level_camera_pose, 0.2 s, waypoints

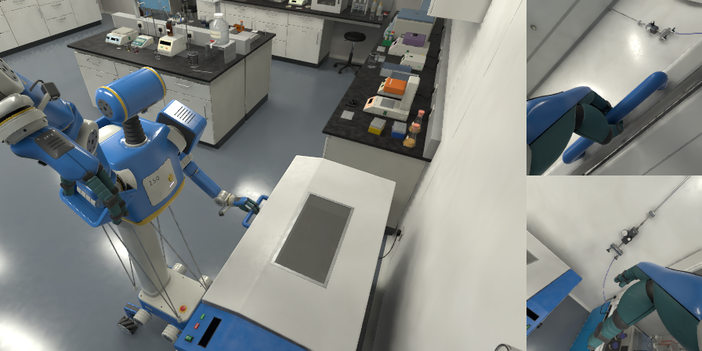R -274 396 376, 0 100 0, 90 0 -43, 96, tips 15 -12 123, 21 106 124, 4 106 125. L 2 1263 1142, 81 43 -40, -39 90 17, 0, tips 16 -44 122, 21 -53 124, 4 -48 121. Base. Camera 1625, 2 66 75, 100 -3 0
R432599344500600500590500457096t500500500i500500500m500500500 L500816535581543460461590517000t500500500i500500500m500500500 B500500500

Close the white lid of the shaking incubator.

R431599344500600500590500457096 L499819536581543461461590518000t503479490i498522488m500502498
